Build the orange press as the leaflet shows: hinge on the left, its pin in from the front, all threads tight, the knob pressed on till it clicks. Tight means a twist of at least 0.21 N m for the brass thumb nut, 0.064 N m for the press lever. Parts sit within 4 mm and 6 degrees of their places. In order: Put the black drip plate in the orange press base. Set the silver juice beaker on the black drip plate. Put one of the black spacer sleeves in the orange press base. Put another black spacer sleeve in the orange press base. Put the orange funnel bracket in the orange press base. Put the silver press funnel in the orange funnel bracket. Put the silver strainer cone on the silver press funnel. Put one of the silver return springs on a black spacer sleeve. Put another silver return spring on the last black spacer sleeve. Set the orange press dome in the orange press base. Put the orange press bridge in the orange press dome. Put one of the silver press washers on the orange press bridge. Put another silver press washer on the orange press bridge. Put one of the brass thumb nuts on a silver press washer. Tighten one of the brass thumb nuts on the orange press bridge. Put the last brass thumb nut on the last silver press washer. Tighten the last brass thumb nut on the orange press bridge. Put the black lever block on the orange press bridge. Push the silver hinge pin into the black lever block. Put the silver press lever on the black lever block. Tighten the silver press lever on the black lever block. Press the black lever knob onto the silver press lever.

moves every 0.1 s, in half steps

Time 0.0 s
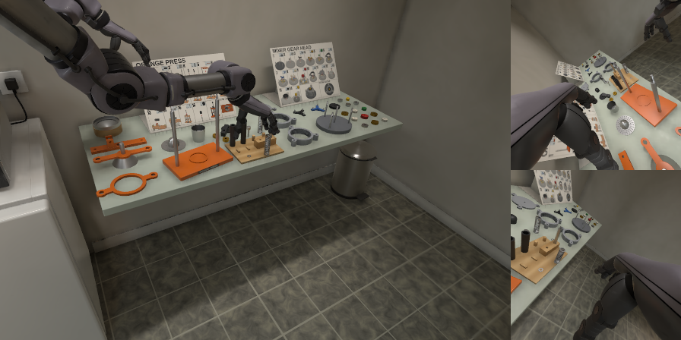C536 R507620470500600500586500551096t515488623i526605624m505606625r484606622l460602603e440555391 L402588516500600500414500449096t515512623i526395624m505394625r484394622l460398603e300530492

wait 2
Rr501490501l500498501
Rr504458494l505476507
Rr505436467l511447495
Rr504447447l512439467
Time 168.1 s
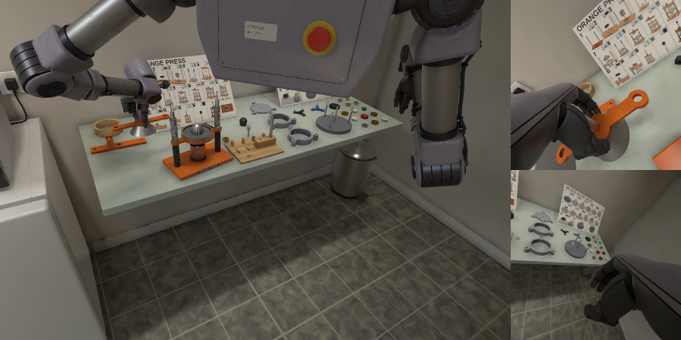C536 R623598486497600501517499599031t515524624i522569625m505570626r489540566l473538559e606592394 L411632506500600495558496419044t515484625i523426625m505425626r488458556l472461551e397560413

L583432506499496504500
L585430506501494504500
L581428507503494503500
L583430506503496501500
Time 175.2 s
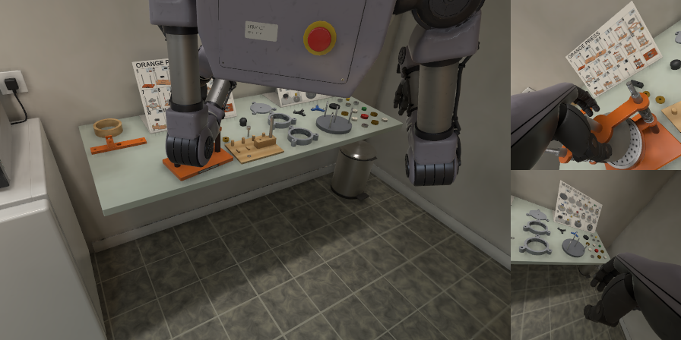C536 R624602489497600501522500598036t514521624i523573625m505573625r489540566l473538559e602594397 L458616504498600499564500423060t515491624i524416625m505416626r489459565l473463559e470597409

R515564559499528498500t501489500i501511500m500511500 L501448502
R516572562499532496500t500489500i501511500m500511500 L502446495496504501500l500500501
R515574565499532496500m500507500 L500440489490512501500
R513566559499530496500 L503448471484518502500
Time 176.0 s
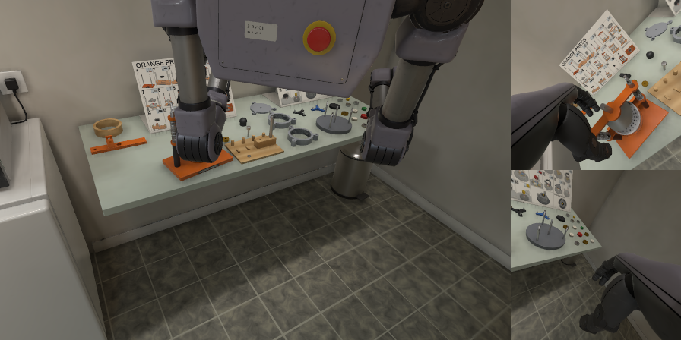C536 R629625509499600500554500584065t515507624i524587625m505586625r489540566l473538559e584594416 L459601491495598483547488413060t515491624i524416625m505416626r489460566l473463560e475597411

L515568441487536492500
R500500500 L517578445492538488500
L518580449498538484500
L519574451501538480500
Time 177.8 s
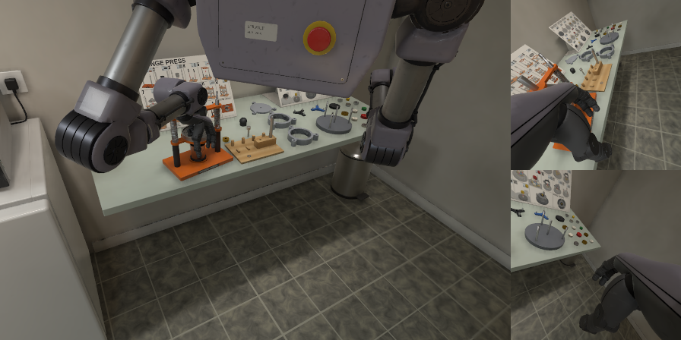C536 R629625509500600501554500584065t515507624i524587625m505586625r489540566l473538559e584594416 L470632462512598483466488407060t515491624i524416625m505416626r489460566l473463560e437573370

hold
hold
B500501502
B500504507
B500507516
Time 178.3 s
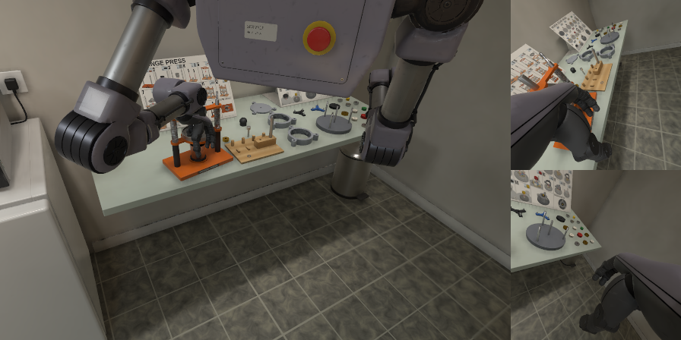C536 R627625510500600501554500584065t515507624i524587625m505586625r489540566l473538559e583594416 L469632462512598483466488407060t515491624i524416625m505416626r489460566l473463560e436573369

L498500501 B501511525
B501515533
R498500501 B501519540
B501522548
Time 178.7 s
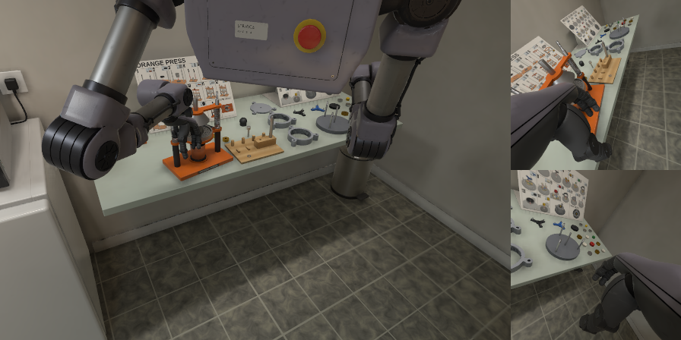C536 R613625519499600501547500588065t515507624i524587625m505586625r489540566l473538559e575594424 L459632459513598484474488404060t515491624i524416625m505416626r489460566l473463560e433573364

B502525556
B502527562
B501529565
B501532571
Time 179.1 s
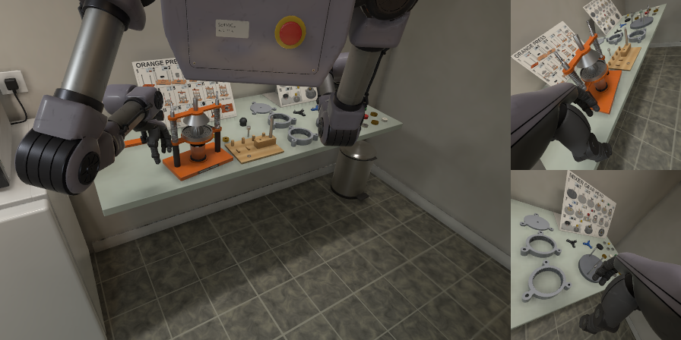C536 R576625539500600501529500596065t515507624i524587625m505586625r489540566l473538559e559594437 L437632450516598487493488401060t515491624i524416625m505416626r489460566l473463560e430573352

B501535577
B501536579
B501536581
B501537584
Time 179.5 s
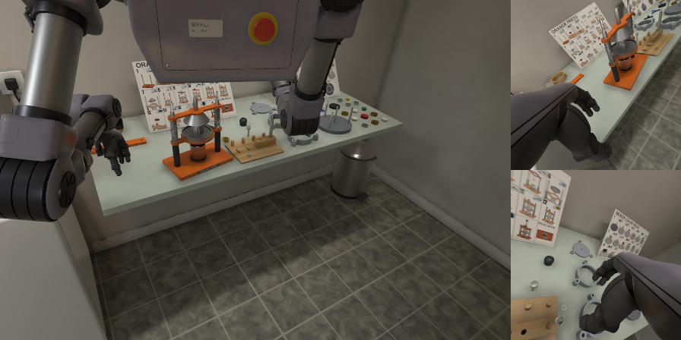C536 R533625550500600500509500600065t515507624i524587625m505586625r489540566l473538559e534594448 L415632435519598490513488402060t515491624i524416625m505416626r489460566l473463560e428573336

B501538584
B501537582
B501537582
B501536581
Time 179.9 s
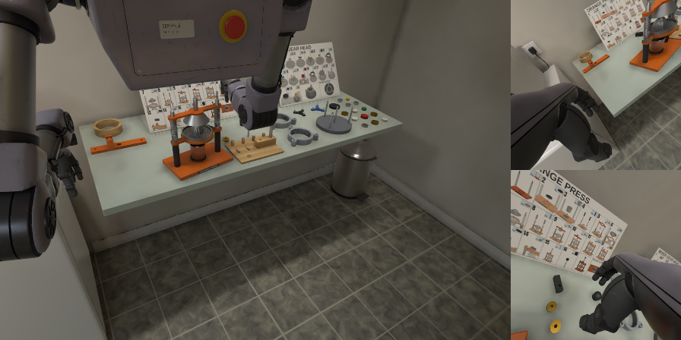C536 R479625553499600500484500599065t515507624i524587625m505586625r489540566l473538559e505594454 L393632412520598495537488408060t515491624i524416625m505416626r489460566l473463560e431573319

B501535578
B501533573
B501531568
B501528563
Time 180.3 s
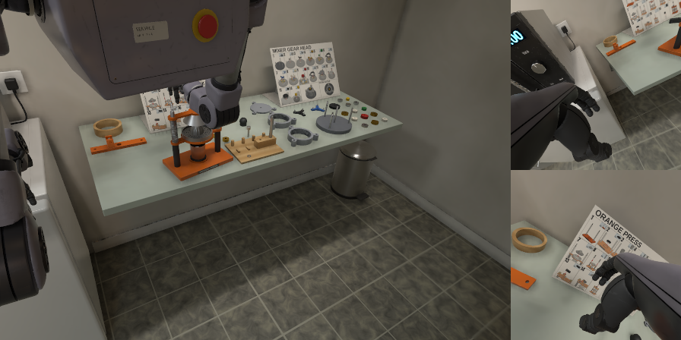C536 R426625541499600500460500592065t515507624i524587625m505586625r489540566l473538559e479594453 L378632383521598500559488420060t515491624i524416625m505416626r489460566l473463560e436573304

B501525557
B501522551
B502519543
B502516536
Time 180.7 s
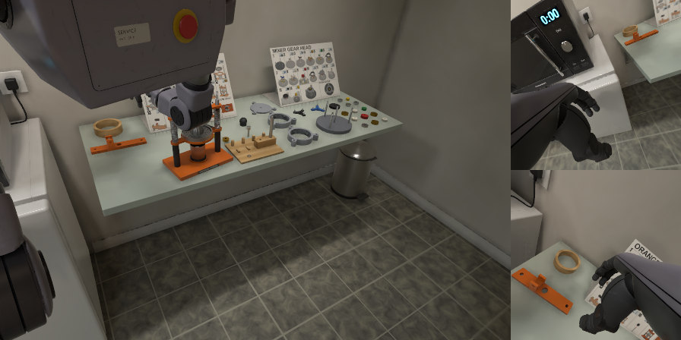C536 R395625528499600500446500584065t515507624i524587625m505586625r489540566l473538559e462594449 L372632364521598503570488430060t515491624i524416625m505416626r489460566l473463560e442573296

B501513528
B500509519
B500504510
hold
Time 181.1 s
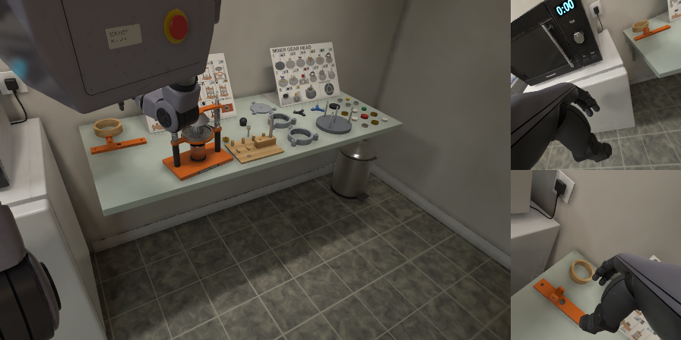C536 R384625521499600500441500581065t515507624i524587625m505586625r489540566l473538559e455594446 L371632356520598505575488435060t515491624i524416625m505416626r489460566l473463560e445573292

hold
hold
hold
hold
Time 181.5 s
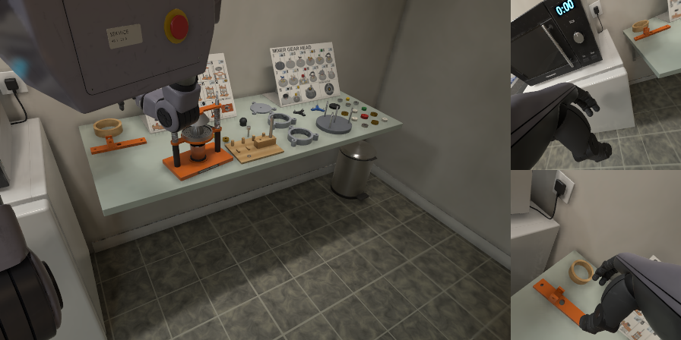C536 R384625521499600500441500581065t515507624i524587625m505586625r489540566l473538559e455594446 L371632356520598505575488435060t515491624i524416625m505416626r489460566l473463560e445573292

R493528504500504500500
R485558505500506500500
R478578505500508500500
R478586508502510499500
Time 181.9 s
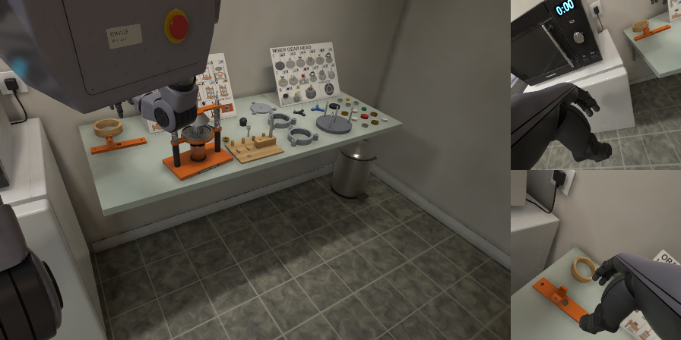C536 R381635522499600499444500583065t515507624i524587625m505586625r489540566l473538559e453594446 L371632356520598505575488435060t515491624i524416625m505416626r489460566l473463560e445573292

R478590508502510499500
R477588507501508502500
R480578504501508502500
R485558505
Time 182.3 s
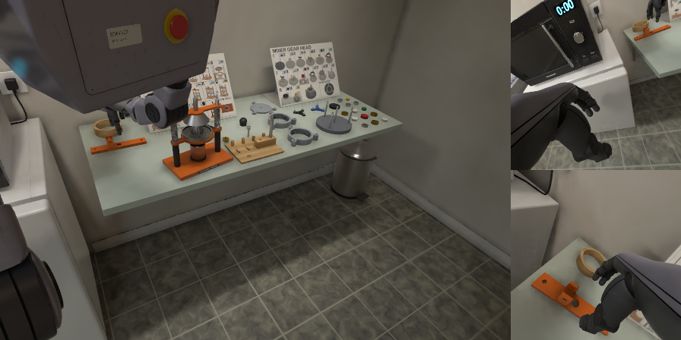C536 R377654524500600500450500587065t515507624i524587625m505586625r489540566l473538559e447592447 L371632356520598505575488435060t515491624i524416625m505416626r489460566l473463560e445573293

R493532504500504500500
R498512501
hold
hold
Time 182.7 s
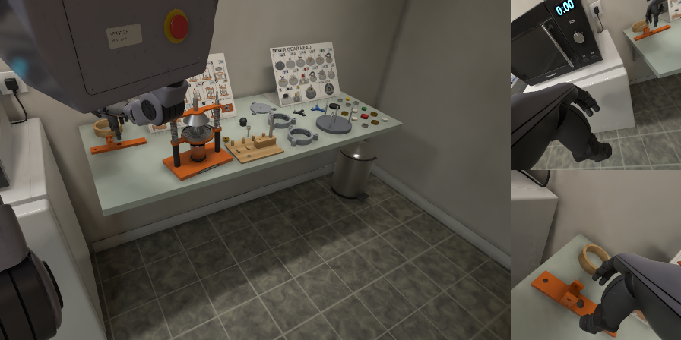C536 R376658524500600500451500587065t515507624i524587625m505586625r489540566l473538559e445591448 L371632356520598505575488435060t515491624i524416625m505416626r489460566l473463560e445573292

R500516500t500503500i500499500m500498500
R500534500t500506500i500495500m500495500
R500538500
R500536500t500505500i500495500m500495500
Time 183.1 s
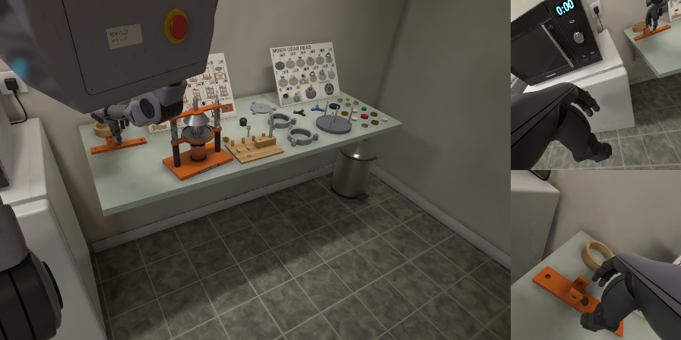C536 R376664524500600500451500587057t515511624i524583625m505582625r489540566l473538559e444590450 L371632356520598505575488435060t515491624i524416625m505416626r489460566l473463560e445573292

R500532500t500504500i500495500m500495500
R500528500t500504500i500495500m500495500
R500522500t500504500i500495500m500495500
R500518500t500504500i500495500m500495500
